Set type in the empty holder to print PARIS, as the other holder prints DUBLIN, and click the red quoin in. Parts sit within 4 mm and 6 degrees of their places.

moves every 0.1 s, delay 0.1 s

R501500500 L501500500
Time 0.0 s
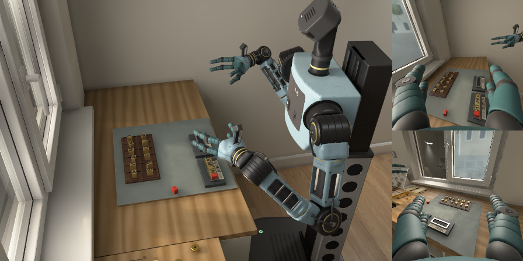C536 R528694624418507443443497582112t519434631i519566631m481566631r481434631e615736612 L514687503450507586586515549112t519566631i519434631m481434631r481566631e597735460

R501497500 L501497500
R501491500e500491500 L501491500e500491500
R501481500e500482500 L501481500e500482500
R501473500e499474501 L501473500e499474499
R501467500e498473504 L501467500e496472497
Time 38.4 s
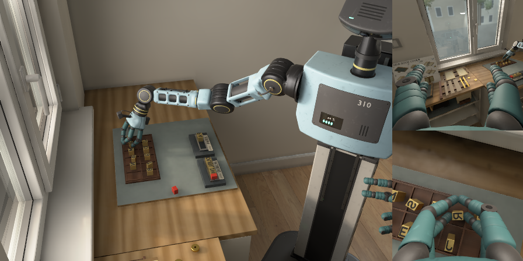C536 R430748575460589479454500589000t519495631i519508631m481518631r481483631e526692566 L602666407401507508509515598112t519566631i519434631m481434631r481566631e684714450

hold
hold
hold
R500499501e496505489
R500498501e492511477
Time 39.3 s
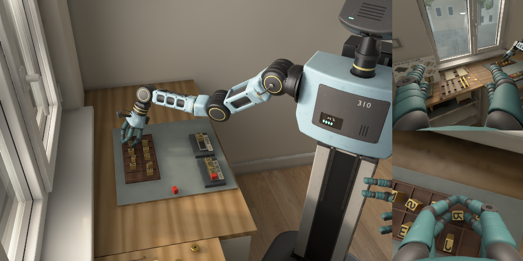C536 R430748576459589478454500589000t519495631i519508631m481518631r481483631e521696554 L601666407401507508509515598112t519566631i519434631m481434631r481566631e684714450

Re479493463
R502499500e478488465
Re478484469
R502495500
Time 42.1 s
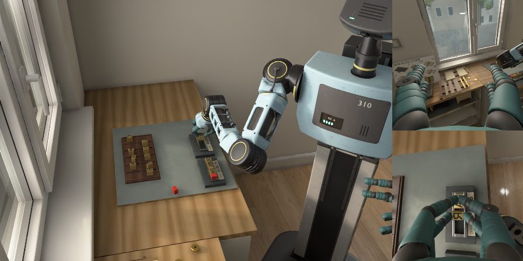C536 R505741583480586546597513519000t519495631i519508630m481518631r481483631e539695485 L602666406401507508509515598112t519566631i519434631m481434631r481566631e684714450

hold
hold
hold
R500500500
Re496496499
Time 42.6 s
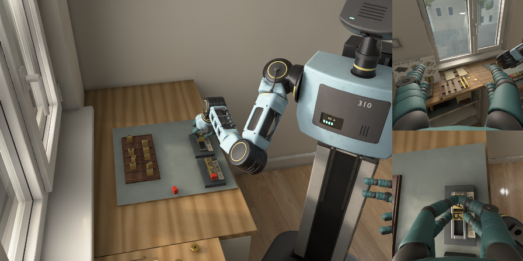C536 R506742583480586546597512519000t519495631i519508630m481518631r481483631e539695485 L602666406401507508509515598112t519566631i519434631m481434631r481566631e684714450

hold
hold
hold
hold
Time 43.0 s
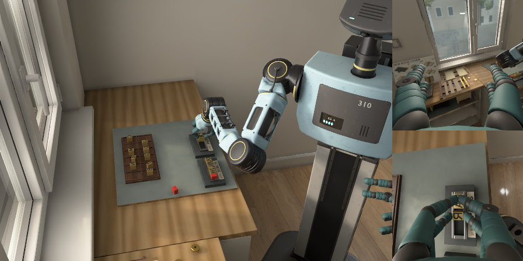C536 R505742583480586546597512519000t519495631i519508630m481518631r481483631e539694485 L602666406401507508509515598112t519566631i519434631m481434631r481566631e684714450

hold
R501500501
R500500501
hold
R500500501
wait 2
R502502501500500501500
R502504502500500502500
R503504502
R503503502
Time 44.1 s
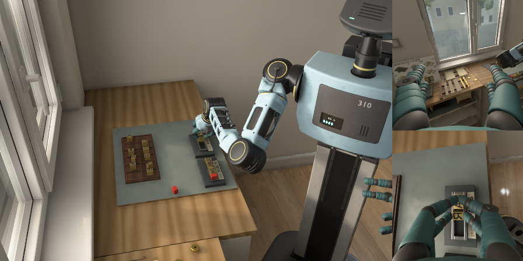C536 R506743583479586546597514519000t519495631i519508630m481518631r481483631e539695485 L602666406401507508509515598112t519566631i519434631m481434631r481566631e684714450

R502502501
R501502501501500500500
R500502500502500497500
R498503500504500494500
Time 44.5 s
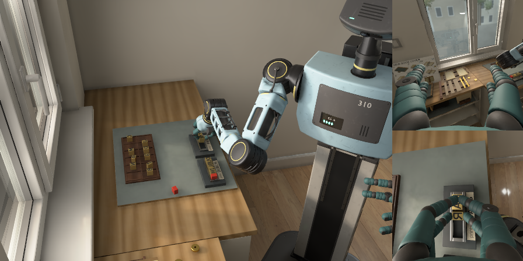C536 R506744583479586547597513520000t519495631i519508630m481517631r481483631e540695485 L602666406401507508509515598112t519566631i519434631m481434631r481566631e684714450

R497503499505500493500
R497503500506500493500
R498502501504500495500
R498502502503500496500
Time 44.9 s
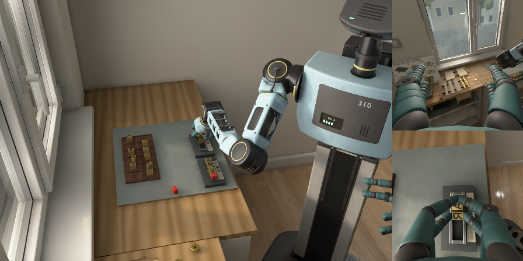C536 R505745583485584552598505520000t519495631i519508630m481517631r481483631e540694484 L602666406401507508509515598112t519566631i519434631m481434631r481566631e684714450

hold
R500502502
hold
hold
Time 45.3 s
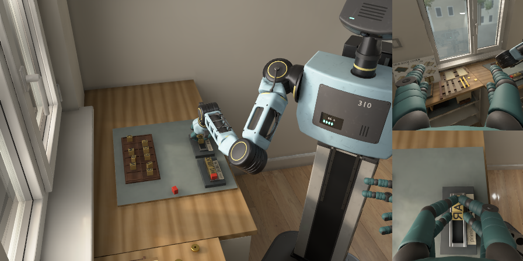C536 R505746584487584553598502520000t519495631i519508630m481517631r481483631e539694484 L602666406401507508509515598112t519566631i519434631m481434631r481566631e684714450

hold
hold
Rt500497500i500501500m500497499r500503499
Rt500488501i500509501m500501500r500499500
Rt500483501i500514501m500504500r500496500
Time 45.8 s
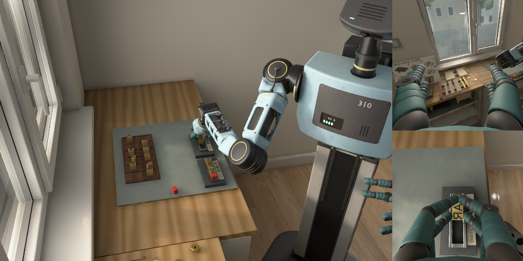C536 R505746584487584553598502520003t519491631i519510631m481518631r481482631e539694484 L602666406401507508509515598112t519566631i519434631m481434631r481566631e684714450

Rt500486500m500504500r500496500
hold
hold
hold
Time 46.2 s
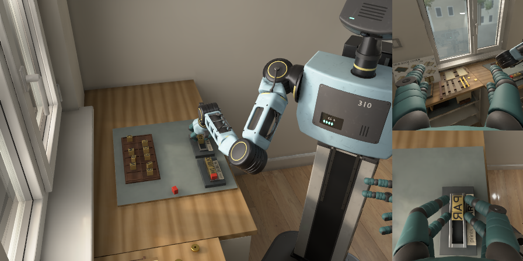C536 R505746584487584553598502520029t519477631i519522631m481522631r481478631e539694484 L602666406401507508509515598112t519566631i519434631m481434631r481566631e684714450

R500499500t500501500i500500499
R500495500
R500490500
R499484500
R497479498499499500500
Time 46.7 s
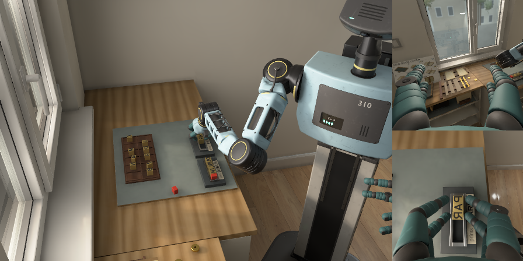C536 R504744584487584553598502520027t519478631i519522631m481522631r481478631e539693483 L602666406401507508509515598112t519566631i519434631m481434631r481566631e684714450

R487478492498497499500i500500501
R475480483497493498500
R460486473497490497500
R448492465496486497500
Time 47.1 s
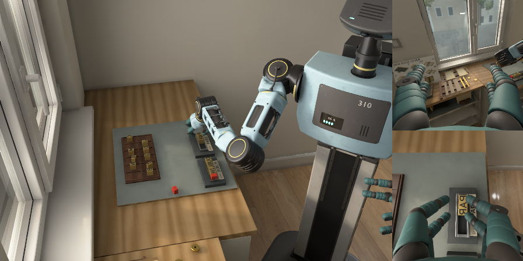C536 R499737580486585550597501525027t519478631i519522631m481522631r481478631e536688481 L602666406401507508509515598112t519566631i519434631m481434631r481566631e684714450

R441497460496484498500e495489495
R439499459496483498500
R439501458496483498500
R439503458496483499500
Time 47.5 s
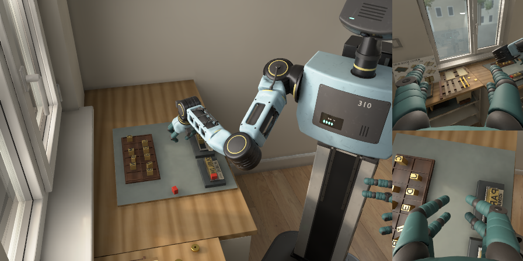C536 R476736564480588543590499544027t519478631i519522631m481522631r481478631e533685480 L602666406401507508509515598112t519566631i519434631m481434631r481566631e684715450

R440505458496484499500
R444506461496485500500
R455507468497487500500
R467508477498490500500
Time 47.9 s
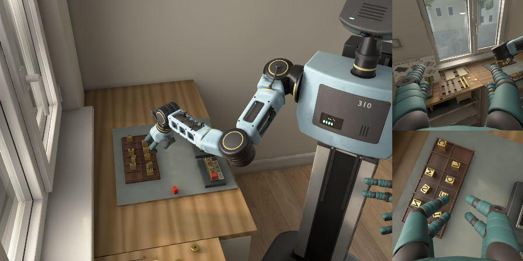C536 R459737552476590536582499558027t519478631i519522631m481522631r481478631e529682482 L602666406401507508509515598112t519566631i519434631m481434631r481566631e684715450

R482507486
R492505494499497501500
R498503498
hold
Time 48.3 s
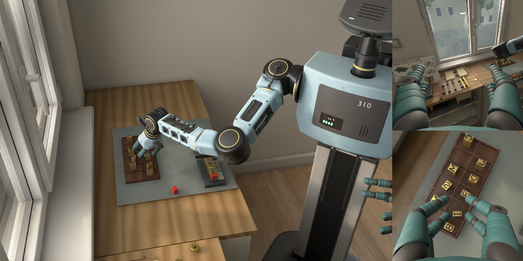C536 R452740547473590533578500563027t519478631i519522631m481522631r481478631e528683483 L602666406401507508509515598112t519566631i519434631m481434631r481566631e684715450

hold
R501500501
hold
hold
R501500500
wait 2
R502507500
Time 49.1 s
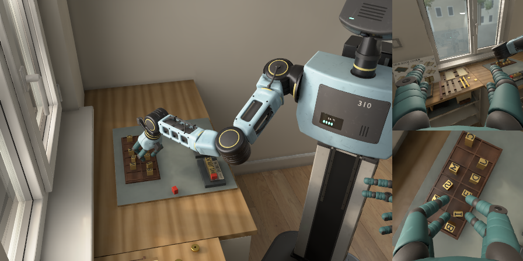C536 R452740547473590533577500563027t519478631i519522631m481522631r481478631e528683483 L602666406401507508509515598112t519566631i519434631m481434631r481566631e684715450

R503514500
R503518500
R502517501t500505500i500494500m500495500r500505500
R502513501
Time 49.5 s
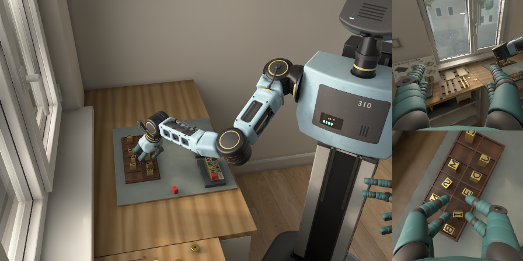C536 R453745547473590533577500563027t519479631i519522631m481522631r481478631e529685484 L602666406401507508509515598112t519566631i519434631m481434631r481566631e684715450

R501509501t500505500i500494500m500495500r500505500
R501505500t500505500i500494500m500495500r500505500
R501503500t500505500i500494500m500499500r500501500
Rt500505500i500494499
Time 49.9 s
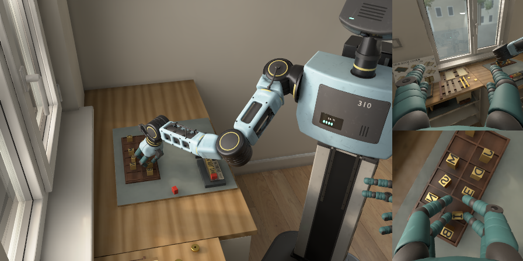C536 R453748547473590533577500563013t519485631i519514632m481518632r481482632e529686485 L602666406401507508509515598112t519566631i519434631m481434631r481566631e684715450

Rt500505500i500494499m500500499
Rt500505500i500494500
Rt500505500
Rt500505500i500496500
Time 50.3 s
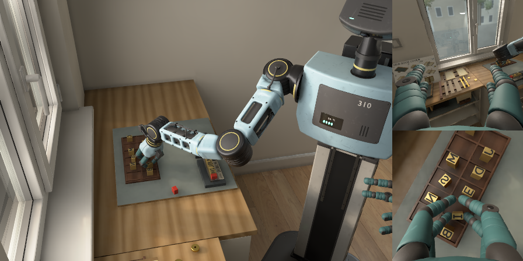C536 R453748547473590533577500563000t519492631i519508631m481518631r481482632e529686485 L602666406401507508509515598112t519566631i519434631m481434631r481566631e684715450

Rt500501499i500497498m500496499r500505498
Rt500504497i500491495m500490497r500512496
Rt500501499i500496498m500494499r500507498
hold
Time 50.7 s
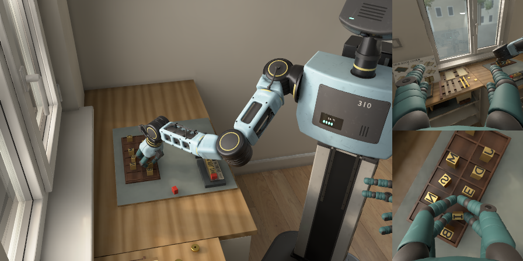C536 R453748547473590533577500563000t519493631i519506631m481518631r481483631e529686485 L602666406401507508509515598112t519566631i519434631m481434631r481566631e684715450

hold
Rt500502499m500495498
R501497501
R501491501i500497498
R502483501
R503475502500501500500
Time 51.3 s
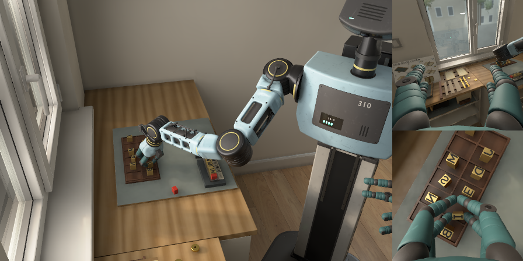C536 R453746547473590533577500563000t519493630i519506630m481518631r481483631e529685484 L602666406401507508509515598112t519566631i519434631m481434631r481566631e684715450

R510472506500503501500
R522473514500506501500
R538479524500510502500
R552487532499514502500
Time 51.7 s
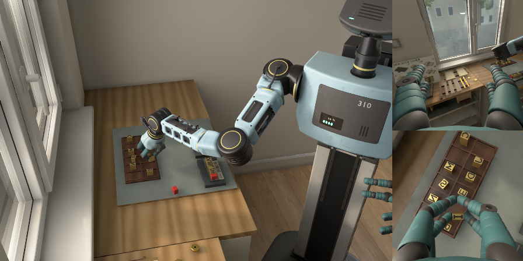C536 R457738549473590534580501560000t519493630i519506630m481518631r481483631e530682481 L602666406401507508509515598112t519566631i519434631m481434631r481566631e684715450

R563494539499517503500
R568498542499518503500
R570499543500518504500
R571500544500518504500
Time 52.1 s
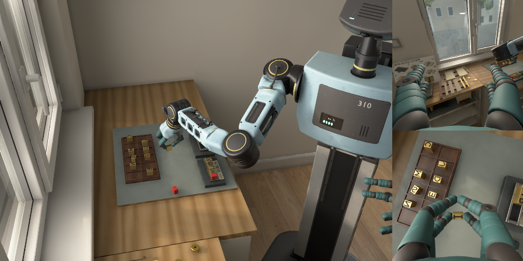C536 R481736564476589538591506542000t519493630i519506630m481518631r481484631e535684479 L602666406401507508509515598112t519566631i519434631m481434631r481566631e684715450

R567501541500518504500
R561503537500516503500
R548505529500513502500
R533508520500509501500
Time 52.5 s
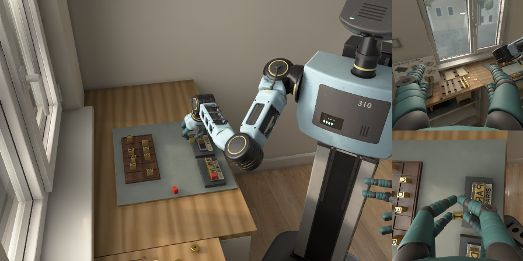C536 R501737577479588542596511524000t519493630i519506630m481518631r481484631e535687481 L602666406401507508509515598112t519566631i519434631m481434631r481566631e684715450

R519511512
R508512506e505508503
R503511502
R501509501
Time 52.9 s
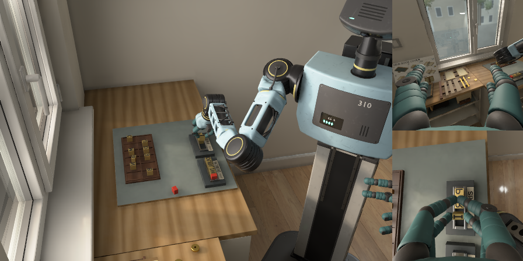C536 R506740580481588543597511520000t519493630i519506630m481518631r481484631e536690483 L602666406401507508509515598112t519566631i519434631m481434631r481566631e684714450

R501506500
hold
R500501501
R500501501
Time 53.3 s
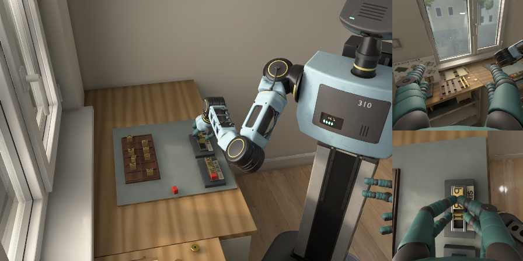C536 R506742580481588543597511520000t519493630i519506630m481518631r481484631e537691483 L602666406401507508509515598112t519566631i519434631m481434631r481566631e684714450

hold
hold
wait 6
R501502502500500501500
R501504503
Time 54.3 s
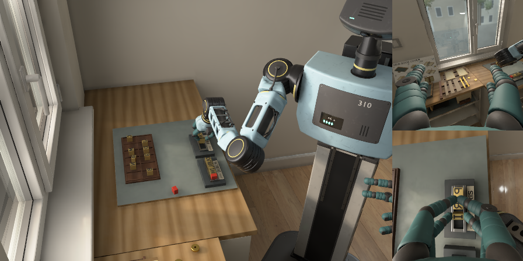C536 R506742580481588543597511520000t519493630i519506630m481518631r481484631e537691483 L602666406401507508509515598112t519566631i519434631m481434631r481566631e684714450

R501505503
R502503502
R502502501
R501502500
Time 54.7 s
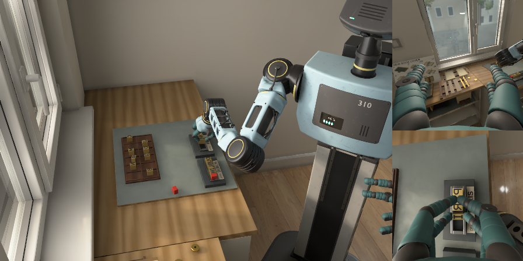C536 R506744580480588543597512520000t519493630i519506630m481518631r481484631e537692483 L602666406401507508509515598112t519566631i519434631m481434631r481566631e684714450

R500502500502500497500
R498503500504501494500
R497503500505501493500
R497503501505501493500
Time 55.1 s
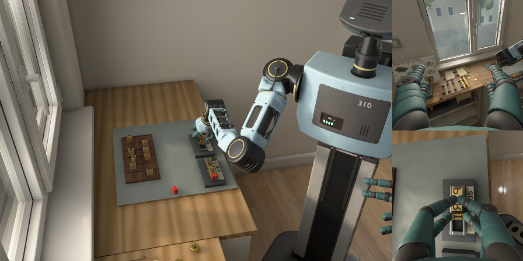C536 R506745580484588545598507520000t519493630i519506630m481518631r481483631e537691483 L602666406401507508509515598112t519566631i519434631m481434631r481566631e684714450

R498502502504500495500
R498502502503500496500
hold
R500502501
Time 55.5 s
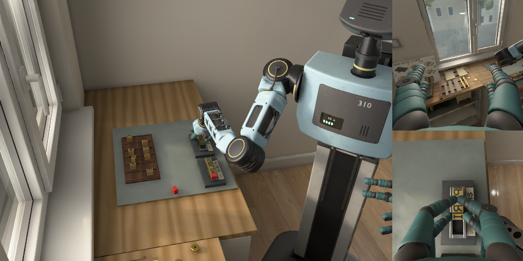C536 R505746581490586549598500520000t519493630i519506630m481518631r481484631e537690482 L602666406401507508509515598112t519566631i519434631m481434631r481566631e684714450

hold
hold
hold
hold
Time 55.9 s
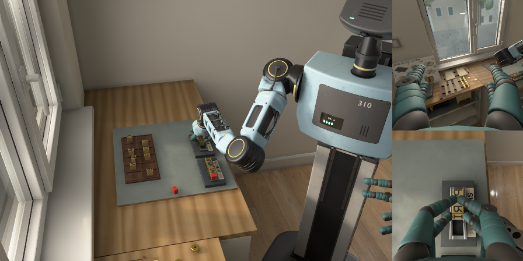C536 R505746581490586550598500520000t519493630i519506630m481518631r481484631e537690482 L602666406401507508509515598112t519566631i519434631m481434631r481566631e684714450

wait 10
Ri500497499
Rt500498500i500501500m500497499r500503499
Rt500491501i500509501m500501500r500499500
Rt500487501i500514501m500503500r500495500
Rt500488500i500514501m500503500r500495500
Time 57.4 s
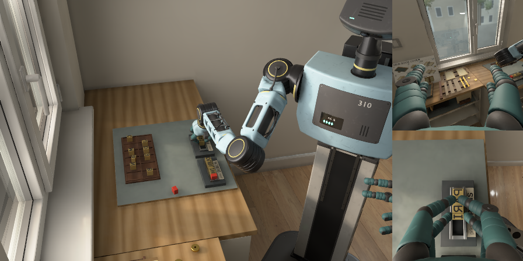C536 R505746581490586550598500520011t519485631i519513631m481519631r481482631e537690482 L602666406401507508509515598112t519566631i519434631m481434631r481566631e684714450

Rt500493500i500509500m500503500
hold
Rm500501500
R500499501
R500495501
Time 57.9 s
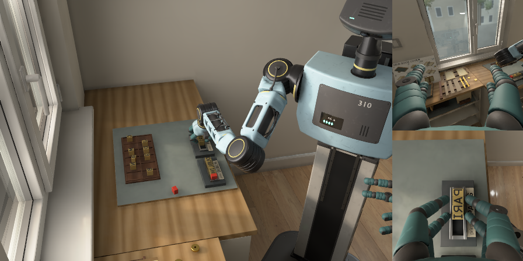C536 R505746581490586550598500520027t519478631i519522631m481522631r481478631e537690482 L602666406401507508509515598112t519566631i519434631m481434631r481566631e684714450

R500491501
R499484500499499500500
R496479499499497499500
R483477495497491498500
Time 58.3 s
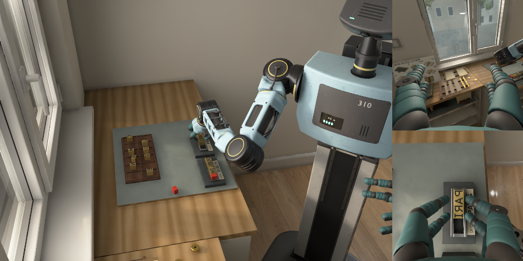C536 R504741580490587549598500521027t519478631i519522631m481522631r481478631e536689482 L602666406401507508509515598112t519566631i519434631m481434631r481566631e684714450

R467480490496483496500
R446486484494473495500
R431493479493465495500
R422497475493459496500e481503519
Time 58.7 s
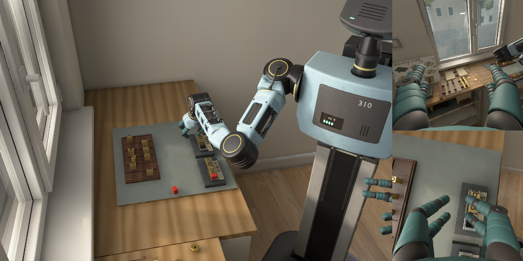C536 R489736575483590540589496546027t519478631i519522631m481522631r481478631e530687484 L602666406401507508509515598112t519566631i519434631m481434631r481566631e684714450

R418499472494456498500e480505522
R417501470495455500500
R418502470497454502500
R421504470498456505500
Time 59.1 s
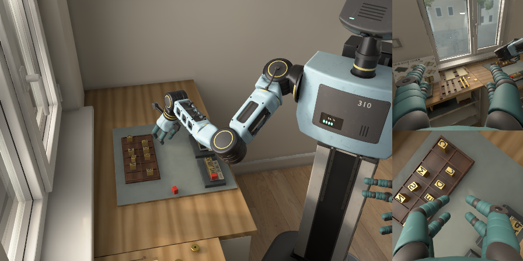C536 R460737565469593522554498584027t519478631i519522631m481522631r481478631e523688492 L602666406401507508509515598112t519566631i519434631m481434631r481566631e684715450

R426506471499458506500
R440507476500466507500
R456507482500474506500
R475506489500484505500
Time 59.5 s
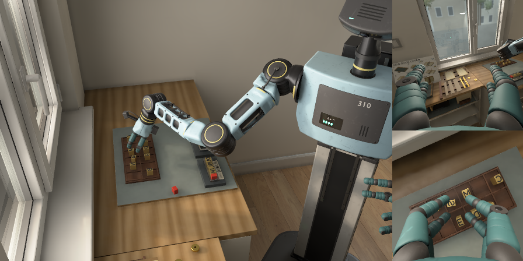C536 R436739556458591505512500599027t519478631i519522631m481522631r481478631e517689501 L601666407401507508509515598112t519566631i519434631m481434631r481566631e684715450

R488504494
hold
R500501500
hold
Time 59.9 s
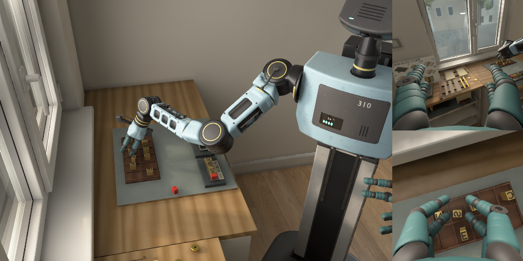C536 R434740554456590503508500600027t519478631i519522631m481522631r481478631e517689503 L602666406401507508509515598112t519566631i519434631m481434631r481566631e684715450

hold
R501500500
hold
R501500500
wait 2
R502506501
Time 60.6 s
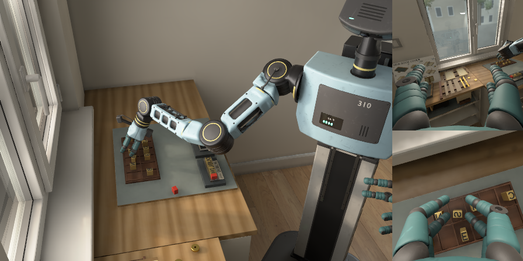C536 R434741554456590503508500600027t519478631i519522631m481522631r481478631e517689503 L602666406401507508509515598112t519566631i519434631m481434631r481566631e684715450

R503512501500499501500
R503516500
R502516500t500505500i500495500m500495500r500506500
R501513500
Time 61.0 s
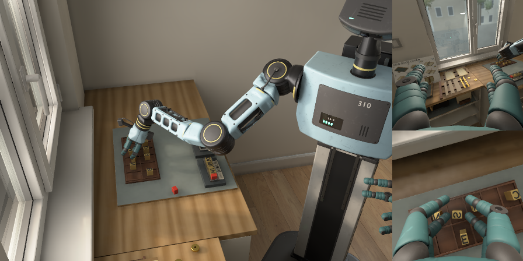C536 R435746554455589503507500600023t519481631i519520631m481520631r481480631e518691504 L602666407401507508509515598112t519566631i519434631m481434631r481566631e684715450

R501509500t500505500i500495500m500495500
R501505501t500505500i500495500m500495500
R501502501t500505500i500495500m500500499r500500499
R501501501t500505500i500495500m500501500
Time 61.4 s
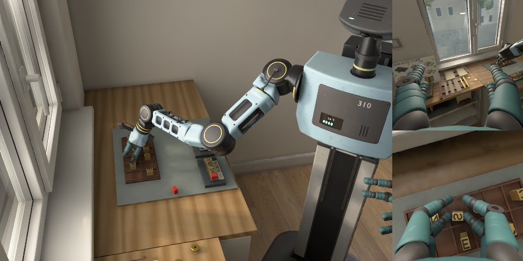C536 R435748555455589503507500600012t519486631i519515631m481518631r481482632e518692504 L602666406401507508509515598112t519566631i519434631m481434631r481566631e684715450

Rt500506500i500495500m500501500
Rt500506500i500495500
Rt500506500i500495500r500500501
R501499500t500505500i500495500r500499500
